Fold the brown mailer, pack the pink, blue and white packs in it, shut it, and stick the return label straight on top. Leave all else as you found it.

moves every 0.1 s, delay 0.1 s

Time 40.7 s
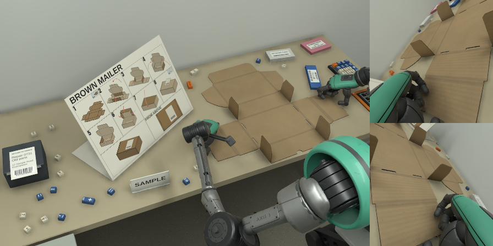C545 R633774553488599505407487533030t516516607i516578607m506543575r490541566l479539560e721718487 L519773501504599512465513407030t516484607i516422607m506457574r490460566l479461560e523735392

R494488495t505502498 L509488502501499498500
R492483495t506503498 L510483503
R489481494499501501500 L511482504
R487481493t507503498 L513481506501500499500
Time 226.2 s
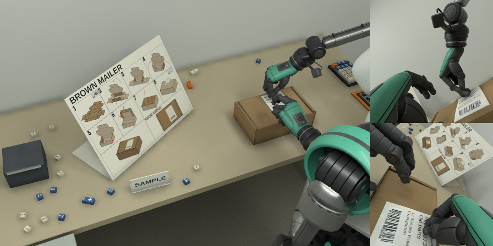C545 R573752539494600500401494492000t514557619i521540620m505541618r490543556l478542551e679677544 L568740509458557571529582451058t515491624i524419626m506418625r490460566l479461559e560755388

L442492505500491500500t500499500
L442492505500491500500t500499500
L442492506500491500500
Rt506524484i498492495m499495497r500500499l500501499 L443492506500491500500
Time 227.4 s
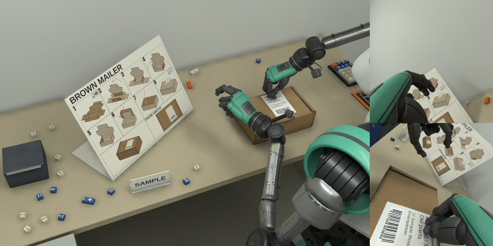C545 R573752539494600500401494492000t515560618i521540619m505542617r490544555l477543550e679678544 L530734511445557561538582458060t515491624i524416625m506416625r490460566l479461559e549751391

hold
Rt506524482i497490496 L500502503
Rm499493496
R503517501
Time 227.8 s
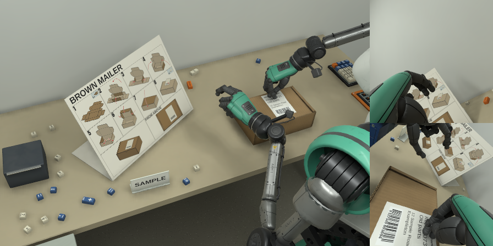C545 R574752539493600500401493492000t514559618i521540620m505540618r490544555l478542550e679677544 L530735512445557561538582458060t515491624i524416625m506416625r490460566l479461559e550751391

R499501502500500500500
R500496501499500498500t506523484i498491495m499495496l500501500
R500493499499500498500t504516490i498493495m499499498r500501498l500501499
R498493491499500498500t502509496i499495495m499502500l500501498
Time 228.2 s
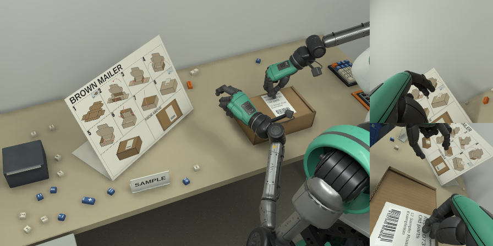C545 R574751539495600499400495492000t515559618i522544622m505541618r490544555l478542550e680677544 L530735512445557561538582457060t515491624i524416625m506416625r490460566l479461559e549751391

R494496483t500502501i501498497m499506503r500501498l500501498
R494507486t498494504i502503499m499510504r500501498
R497517494t498484505i502507501m500511504r500501499
R500515499m500509504r500499502l501499503
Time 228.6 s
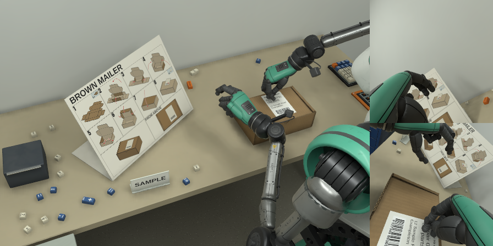C545 R572751535496600499400496492000t515560619i524544620m504545619r490544554l477543548e677676544 L530735512445557561538582458060t515491624i524416625m506416625r490460566l479461559e549751391

Rt498491504i501502501m500505503r500498504l502498504
R502499501t500507497i498495499m499497500r500498505l502498504e500495499
R504490500t503521485i496488496m499490495r500499502l501499502 Le501500501
R518489498t505523481i495486495m499489494
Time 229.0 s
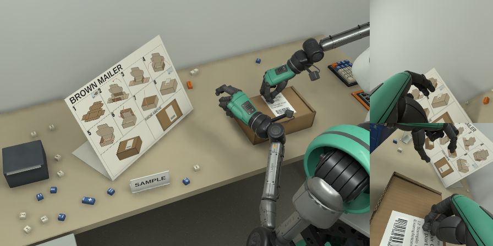C545 R572752534496600499400496492000t515561618i524545620m504545619r490542558l479541552e677676544 L530735512445557561539582458060t515491624i524416625m506416625r490460566l479461559e550750391

R535496494t505520484i496486494r500501498l500501499
R530505495i496483491m499492496e529503492
R515516497t504519485
R502515499i495484491l500500499
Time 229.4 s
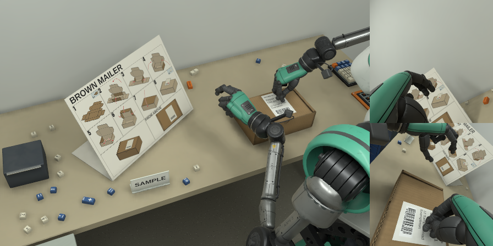C545 R582751533496600499400496493000t516563616i522546622m505542617r490543557l478542552e687678542 L530735512445557561538582458060t515491624i524416625m506416625r490460566l479461559e550751391

R500508501t505520484i495485492m499493496
R501500501t504518487i497488494m499495497r500501498l500500499
R501491500t502512493i499493496m499498499l500501498
R488490490t501505498i500495496m499502500r499501498
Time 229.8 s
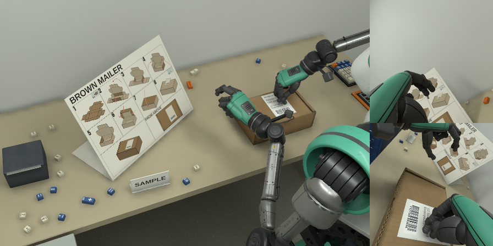C545 R582752532497600498400496492000t516563616i522545622m505541618r490543555l478542550e688678542 L530735512445557561538582458060t515491624i524416625m506416625r490460566l479461559e550752391

R475495480t499497503i502495496m499507503r499501498l500501498
R478508481t498488507i503500499m499511505r500501498
R490516492t497481508i502506501m499512505r500501499
R499514499t497482506r500499502l501499502
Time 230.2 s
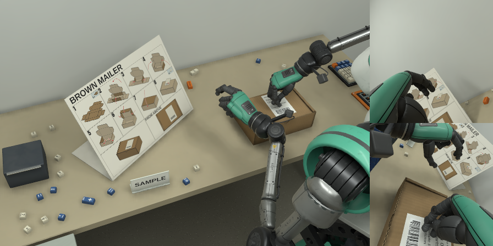C545 R575752526497600499400497492000t515561619i525546621m504546620r490544553l477543548e679677544 L529735512445557561539582458060t515491624i524416625m506416625r490460566l479461559e550752391

R503507501t498491504i501502501m500504502r500498505l501498505
R502499501t500507496i498494499m499495498r500498505l501498505
R504490500t503521484i496487495m499488493l501499502e506494498
R519489498t505523480i495487494m500487493r500501499e523496494
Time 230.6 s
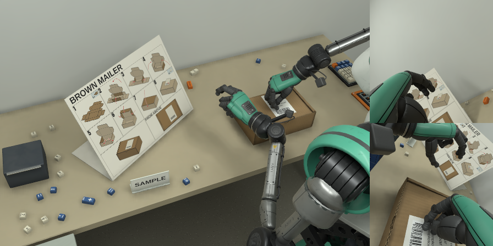C545 R575752526496600498400496492000t515563618i524545621m503546619r490542558l478541553e680676544 L530735512445557561539582458060t515491624i524416625m506416625r490460566l479461559e550752391

R535494494t505518485i496487493l500501498e539509488
R531507494t505517486i497485492m499493498r500501498e533516491
R515516498e512512496 Le500499500
R502517499500500499500i496486493
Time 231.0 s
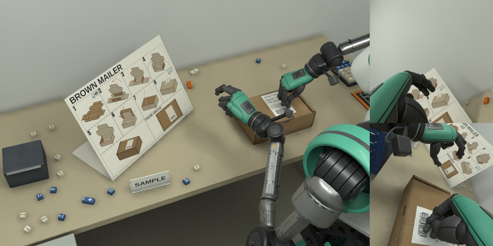C545 R586752525496600499400496492000t516565615i522544621m505540617r490543557l478542551e691680541 L530735512445557561538582458060t515491624i524416625m506416625r490460566l479461559e550752391

R499506501t505518485i496487494m499494497
R500498501t504516488i498490495m499496497r500501498l500500499
R500490501t502510494i499494497m499500499l500501498
R492489492t500504499i500495496m499504501r499501498 L500500501
